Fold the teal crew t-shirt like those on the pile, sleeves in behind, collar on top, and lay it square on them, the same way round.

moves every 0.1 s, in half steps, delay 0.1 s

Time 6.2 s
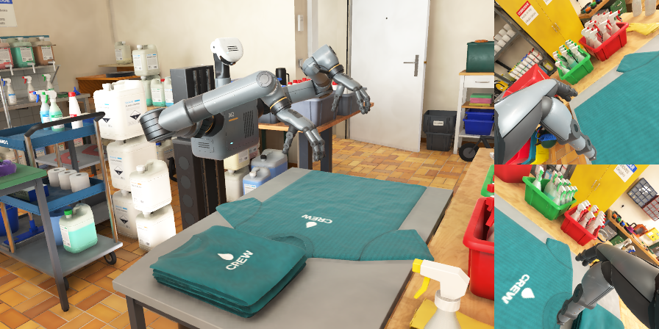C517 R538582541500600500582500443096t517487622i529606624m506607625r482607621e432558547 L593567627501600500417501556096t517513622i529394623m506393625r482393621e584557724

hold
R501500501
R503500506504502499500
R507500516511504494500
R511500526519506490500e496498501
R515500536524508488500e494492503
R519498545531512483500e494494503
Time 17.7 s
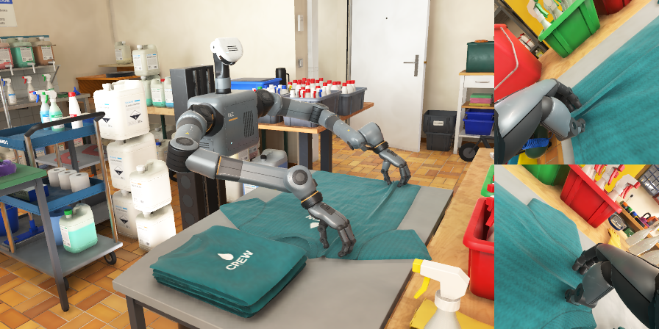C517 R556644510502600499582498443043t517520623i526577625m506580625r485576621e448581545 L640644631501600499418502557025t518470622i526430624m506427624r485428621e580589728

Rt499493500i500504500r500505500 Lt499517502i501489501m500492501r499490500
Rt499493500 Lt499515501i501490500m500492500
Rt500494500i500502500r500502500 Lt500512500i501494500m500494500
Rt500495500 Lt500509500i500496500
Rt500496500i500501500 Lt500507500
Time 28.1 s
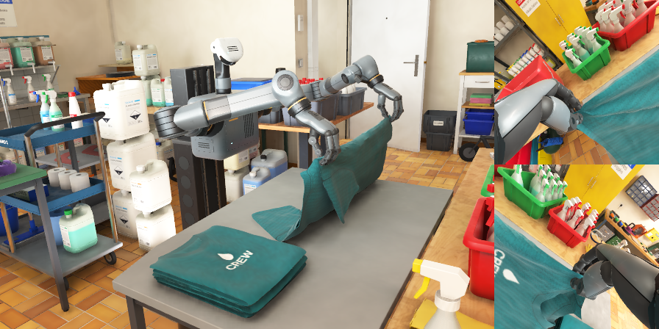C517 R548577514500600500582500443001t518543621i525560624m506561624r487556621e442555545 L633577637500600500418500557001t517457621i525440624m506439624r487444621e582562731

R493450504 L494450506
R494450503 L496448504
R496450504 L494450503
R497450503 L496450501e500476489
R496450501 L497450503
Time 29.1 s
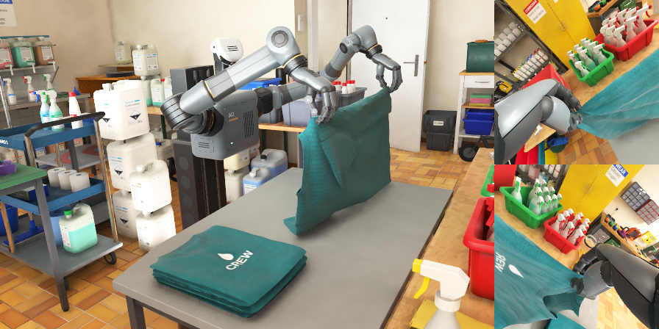C517 R546549516499600500582500443001t518543621i525560624m506561624r487556621e450547546 L631549638500600500418500557001t517457621i525440624m506439624r487445621e583551723

R499448501 L500448500501500499500
R499448501 L500448500
R499450501 L499450501
R499450501 L499450501
R497450500 L499450501
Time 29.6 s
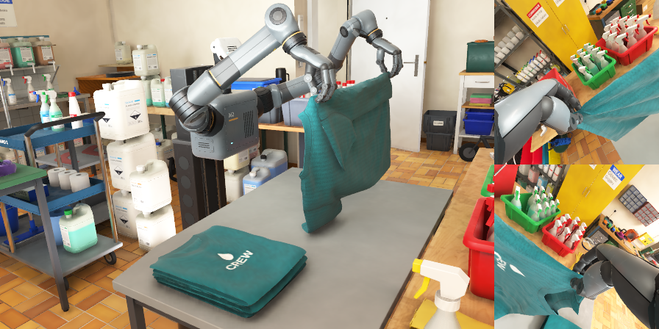C517 R546535516500600500582500443001t518543621i525560624m506561624r487556621e457543548 L631535638500600500418500557001t517457621i525440624m506439624r487445621e583545716

R499450501 L499450501
R499452501 L499452501
R499456501 L499456501
R499462501 L499462501
R497468500 L499468501
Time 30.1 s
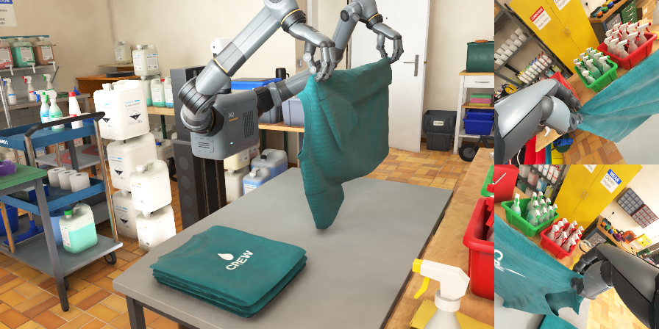C517 R545523516500600500582500443001t518543621i525560624m506561624r487556621e464537551 L631523639500600500418500557001t517457621i525440624m506439624r487445621e581539710

R500474500 L499474501
R500482500 L500480500
R500488500 L500488500
R499492499 L500494500
hold
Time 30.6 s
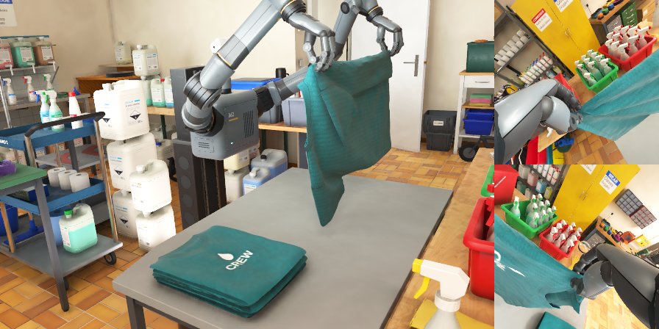C517 R545518516499600500582500443001t518543621i525560624m506561624r487556621e466534553 L630518639500600500418500557001t517457621i525440624m506439624r487445621e580536707

hold
R499500501
hold
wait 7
R499502501 L499502501
R499506501 L497506503
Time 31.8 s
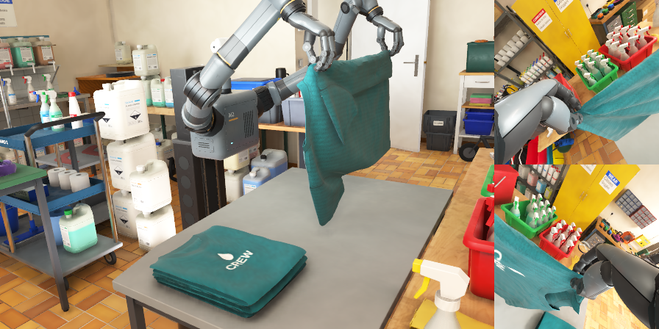C517 R545519516500600500582500443001t518543621i525560624m506561624r487556621e466534552 L630518639500600500418500557001t517457621i525440624m506439624r487445621e580536707

R497512503501502501500 L497512503501500501500
R496516504503502503500 L496516504503500503500
R493520504503500503500 L493520504501500504500
R491524506503498503500 L491524506501500504500e503508520
R486526508504500504500 L487524510504500504500
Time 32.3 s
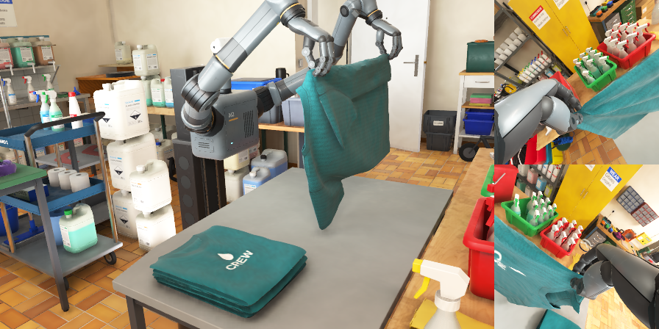C517 R544523517498600501582503443001t517543621i525560624m506561624r487556621e463537551 L629523639498600501418497557001t517457621i525440624m506439624r487445621e581539710

R481524513503500506500e472506494 L481524515504500504500
R477524517503500506500 L479526518504500507500
R476526518506500506500 L476526518504500507500e498506530
R476528518506500506500 L476528518504500507500e494500537
R474528517504500507500 L476526518504500507500e494502534
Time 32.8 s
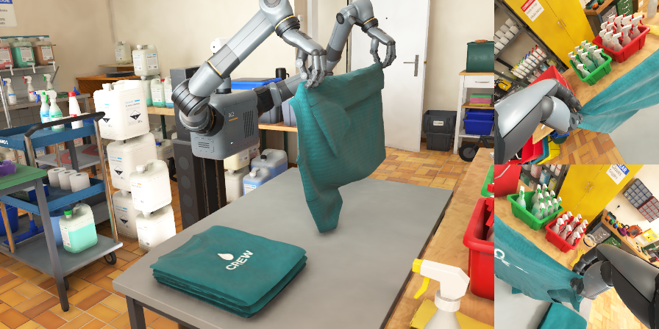C517 R538531521493600505582509443001t517543621i525560624m506561624r487556621e455540549 L624531644493600505418491557001t517457621i525440624m506439624r487445621e581541719

R473526518504500507500 L474526519504500507500
R476526518506500506500 L473526518506500506500
R476526518506500506500 L476528518506500506500
R476528515506500506500 L477528517504500507500
R477528517504500507500 L477530517504500507500
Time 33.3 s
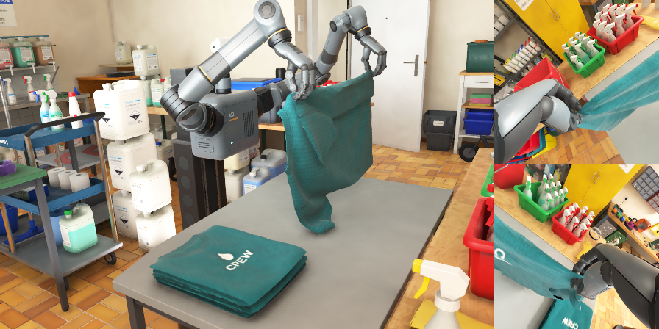C517 R531538526487599509581516444001t517543621i525560624m506561624r487556621e446543548 L617538648487599510419484556001t517457621i525440624m506439624r487445621e580543726

R477530517504500507500m500491497 L477530517504500507500
R477530517506500506500 L477530517504500507500
R477530517506500506500 L477528517504500507500
R476530515504500507500m500491496 L477528517504500507500
R476528515504500507500 L477530517506500506500
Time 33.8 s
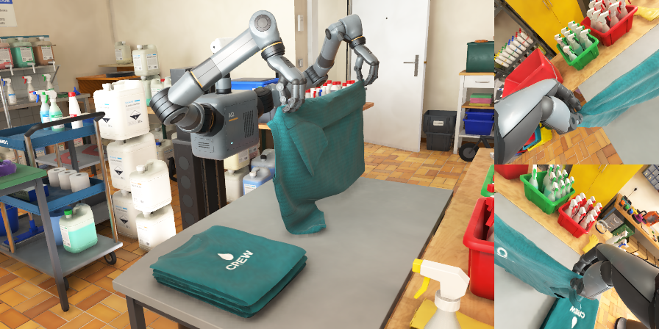C517 R525547530481597513580523444001t517543621i525560624m506560624r487556621e439544548 L610547653481597513420477555001t517457621i525440624m506439624r487445621e578546733

R477530517506500506500 L479530518506500506500
R479530515506500506500 L477530517504502507500
R477530517504500507500 L477530517504500507500
R477528517504500507500 L477528517503500506500
R477528517506500506500 L477530517504500507500
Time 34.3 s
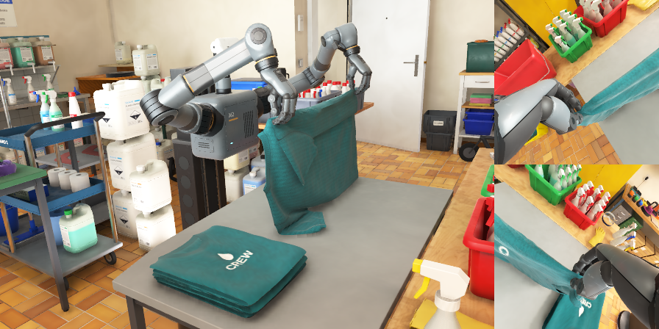C517 R518556535475595517578530445001t517543621i525560624m506560624r487556621e431545550 L603555658475595517422470554001t517457621i525440624m506439624r487445621e575547740

R476530515504500504500 L477530517506500506500
R477530514503500506500 L479530515506500506500
R477530517504500507500 L477530517504500507500
R477530517506500506500 L479530518504500507500
R477530517506500506500 L477530517504500507500
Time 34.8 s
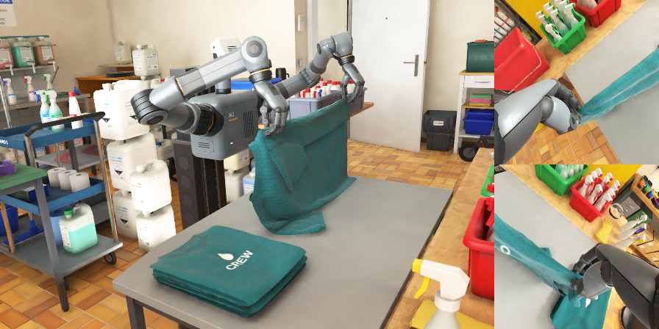C517 R512564539470593521576537447001t517543621i525560624m506560624r487556621e423544554 L597564662470593521424463553001t517457621i525440624m506439624r487445621e571548746

R476528515504500507500 L477528517504500504500
R476530515504500507500 L477530517504500504500
R479530515506500506500 L477530517504500507500
R479530515506500506500 L477530517504500507500
R479530515503500506500 L479528515503500506500
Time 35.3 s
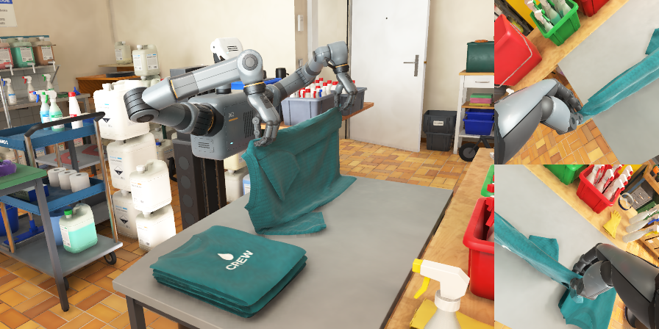C517 R505572544464590525574543448001t517543621i525560624m506560624r487556621e417543557 L590572667464590525426457551001t517457621i525440624m506440624r487445621e567547752

R479528515503500506500 L480526514504500507500
R481522513504500504500 L483524514504500504500
R484520510504500504500 L486522511504500504500
R487518510 L487516510
R490514507503500503500 L490514507503500503500
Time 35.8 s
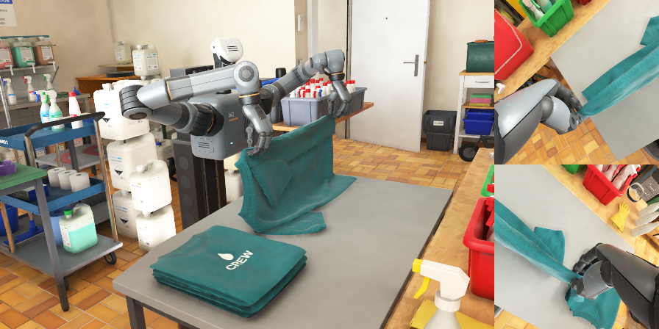C517 R500579548460587528572548450001t517543621i525560624m506560624r487556621e413541561 L585579670460587528428451550001t517457621i525440624m506440624r487445621e563546755

R491508506 L491510506
R494506503 L496506504
R496504501 L497502503
L499500501
R500500500
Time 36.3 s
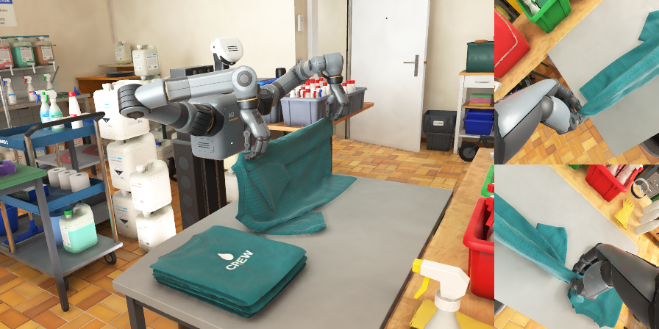C517 R498581549459587529571550450001t517543621i525560624m506560624r487556621e412540562 L583581671459587529429450549001t517457621i525440624m506440624r487445621e562545756

hold
hold
hold
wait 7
R501502499 L501504499
R504506496 L506506497
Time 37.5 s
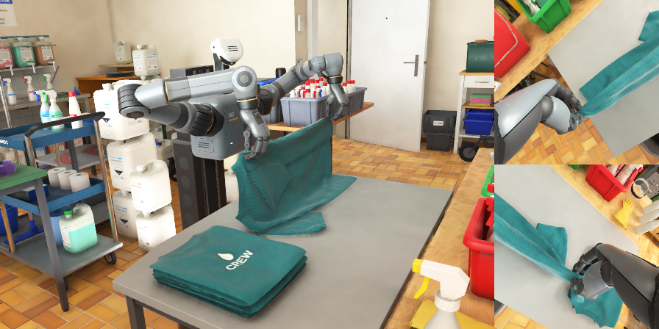C517 R498581549459587529571550450001t517543621i525560624m506560624r487556621e412541562 L584581671460587529429450549001t517457621i525440624m506440624r487445621e562545756

R510512493 L510510493
R513514490 L513514490
R514518489 L517520489
R519522487 L519524487
R521526485 L521526485
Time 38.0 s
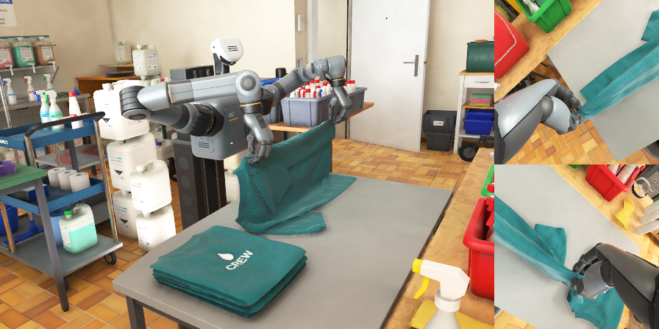C517 R502585546459587529571550450001t517543621i525560624m506560624r487556621e415543559 L587585669459587529429450549001t517457621i525440624m506440624r487445621e566548754

R523530483 L524526482
R523532483 L524528482
R523530483 L524530482
R523528483 L524530485499500501500
R523528483500498503500 L524528485
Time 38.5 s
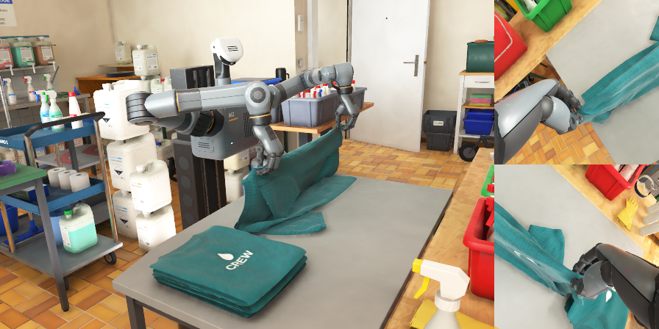C517 R508594542459587529571550450001t517543621i525560624m506560624r487556621e421547554 L594593664459587529429450549001t517457621i525440624m506440624r487445621e571554749

R523528483 L524528485501500501500
R524530482500500500500 L523530483
R523530483e524512488 L523528483
R523528483500500500500e523508489 L523526483
R524526485500500500500e528516486 L524528485500500500500
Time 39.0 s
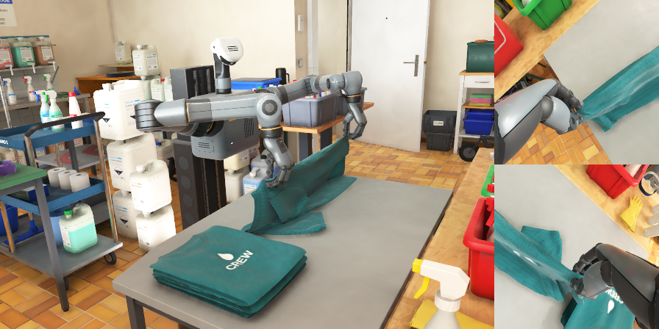C517 R515602537458586529571551451001t517543621i525560624m506560624r487556621e428552549 L600601660458586529430449549001t517457621i525440624m506440624r487445621e576559743

R524528485501500501500e524518488 L523528483
R523530483e527520488 L524528482501500501500
R523528483 L524528482
R523528483500500500500 L523528483
R523528483 L524528485
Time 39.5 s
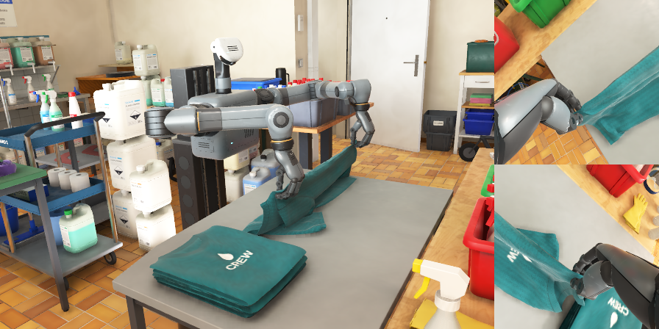C517 R522610532457585530570552451001t517543621i525560624m506560624r487556621e436557546 L607609655457585530430448549001t517457621i525440624m506440624r487445621e580564737

R523528483 L524528485500500500500
R523528483501500501500 L523528483
R523528483 L524528482
R523528483 L524528482501500501500
R523530483499500501500 L524528485
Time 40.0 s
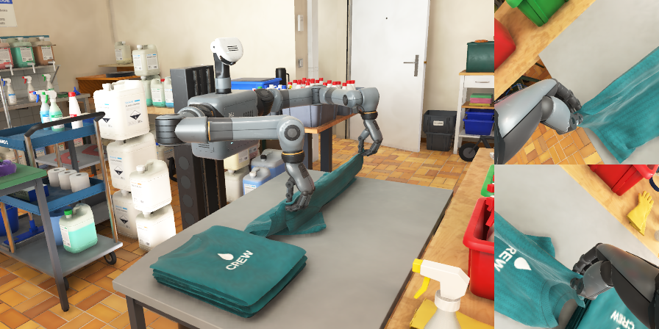C517 R528618528457585531570553452001t517543621i525560624m506560624r487556621e444563544 L614617650456585530430447548001t517457621i525440624m506440624r487445621e583570731

R523530483 L523528483
R523528483 L523528483
R521526485500500500500 L523526483500500500500
R520524486 L521524485
R520522486500500500500 L520524489
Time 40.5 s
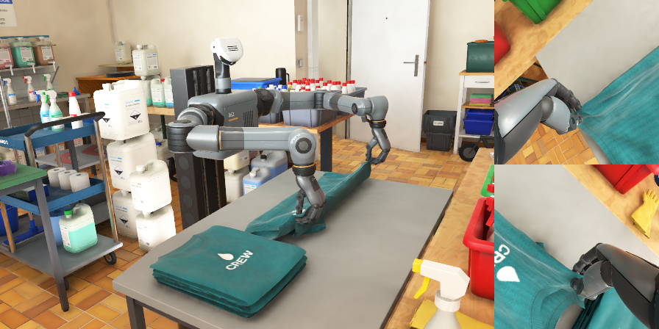C517 R535626523456584531569554452001t517543621i525560624m506560624r487556621e452568543 L621625645456584531431446548001t517457621i525440624m506440624r487445621e584574723

R516520487 L516520490500500500500e504502482
R511516492500500500500 L513516490
R509510494 L510510493500500500500
R506506494500500500500 L506506497
hold
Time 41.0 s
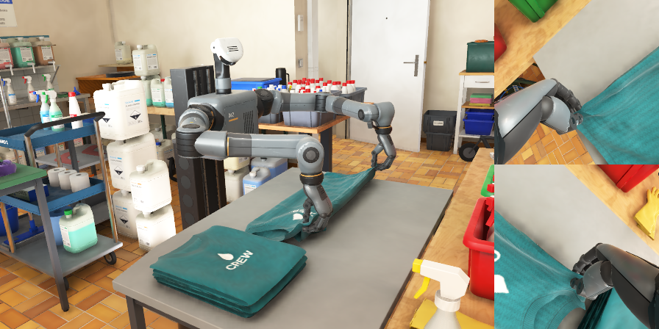C517 R538630521456584531569554452001t517543621i525560624m506560624r487556621e456571544 L624629643455584531431446548001t517457621i525440624m506440624r487445621e585575720

L500500500
hold
R500500500
L500500500
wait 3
R501502499 L501502499
R504504496501500501500 L506504497501500501500
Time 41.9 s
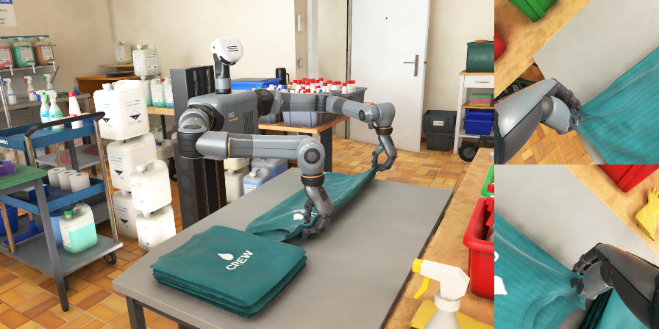C517 R539631520456584531569554452001t517543621i525560624m506560624r487556621e457571544 L625630643455584531431446548001t517457621i525440624m506440624r487445621e585575719

R510506493 L510508493
R513510493501500501500 L511512492501500501500
R514512492 L513512490501500501500
R513512490500500503500 L514512492501500501500
R513512490e525500503 L514512492501500501500
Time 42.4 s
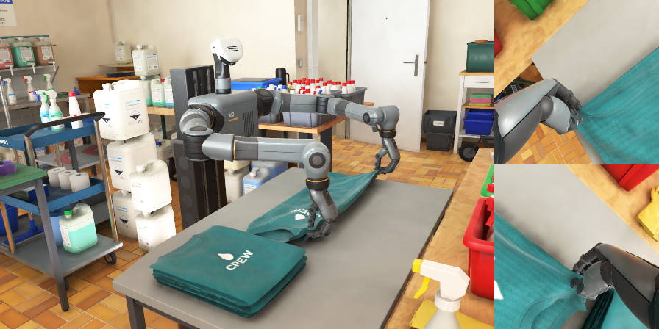C517 R542633518454583532568556453001t517543621i525560624m506560624r487556621e462573544 L628633640454583532432444547001t517457621i525440624m506440624r487445621e586577714

R513512490501500501500 L514512492
R513510490 L514512489501500501500
R513512490501500501500 L513514490
R513514490 L511516492
R511514492 L513516493501500501500
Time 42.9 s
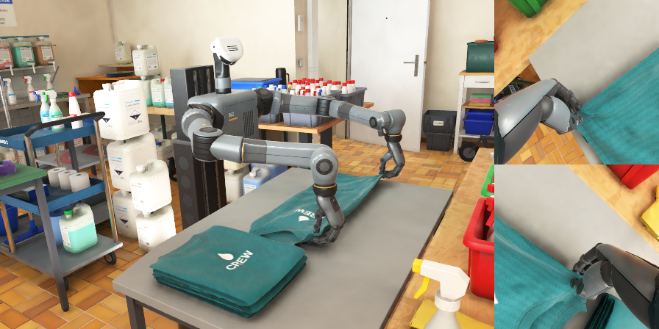C517 R546637516453582533567558453001t517543621i525560624m506560624r487556621e469574546 L632637638453582533433442547001t517457621i525440624m506440624r487445621e586578708

R511514492500500503500 L511516492
R510514493 L510514493
R509512494 L509512494500500500500
R504506496 L504508496
R501502499
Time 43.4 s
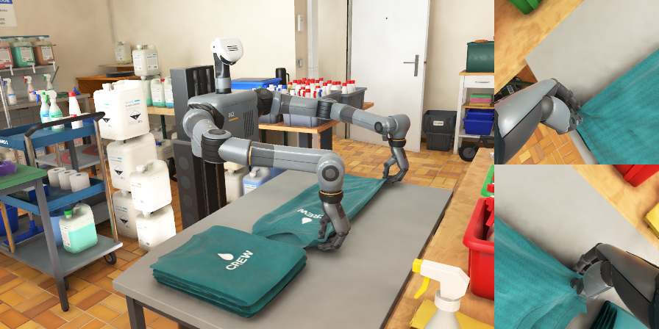C517 R548640514452581533566559453001t517543621i525560624m506560624r487556621e474576548 L634640636452581534434441546001t517457621i525440624m506440624r487445621e586580703

hold
R500500500 L501500501
hold
hold
hold
L500498500
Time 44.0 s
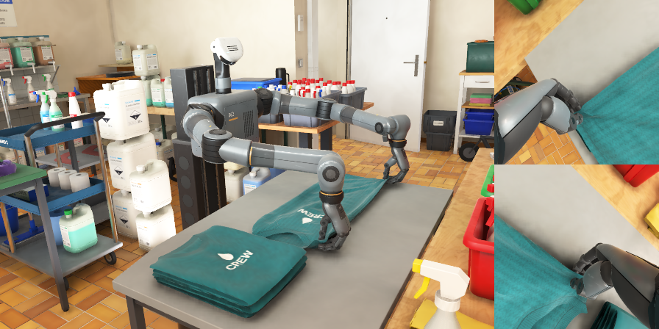C517 R548640514452581533566558453001t517543621i525560624m506560624r487556621e474576548 L634640636452581534433442546001t517457621i525440624m506440624r487445621e586580703

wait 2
R501498499 L501498499
R503498497t502517492i499487496m500494498r500501500 L503498497t503482492i499513495m500507497r500499500
R504496496t500499500i500499500m500501500r499507500 L503496497t500501499i500502499m500499499r499492500
R504494496t500490502i500502501m500502501 L503496497t500510502i500499500m500499500r499494500
R504494499t499482503i501509501m500508501r499509500 L506496497t499517502i501492500m500493500r499491500
